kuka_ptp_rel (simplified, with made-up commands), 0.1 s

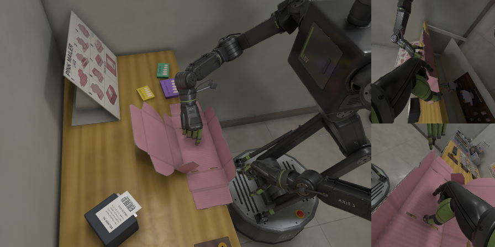R joints 41 22 -49 81 73 -73 -54, 462 -41 777, -1 1 -100, -2 100 1, 43, tips 15 7 124, 15 87 126, 6 43 75, -10 40 66, -22 39 60. L joints 21 79 -66 127 34 -11 -23, 343 212 803, 56 -5 -83, -10 99 -12, 46, tips 15 -5 125, 15 -89 126, 6 -44 74, -10 -40 66, -21 -39 60. Torso joints 413. Base. Camera 688 620 1680, -17 -62 -77, -97 23 4

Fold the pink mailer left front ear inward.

R: GRIP(45.2)
R: SET_index({index_x 1.2, index_y -0.2, index_z -1.0})
L: PTP_REL {A1 3.39, A2 -1.60, A3 -2.87, A4 -2.24, A5 2.59, A6 0.28, A7 -2.43}
L: GRIP(45.8)
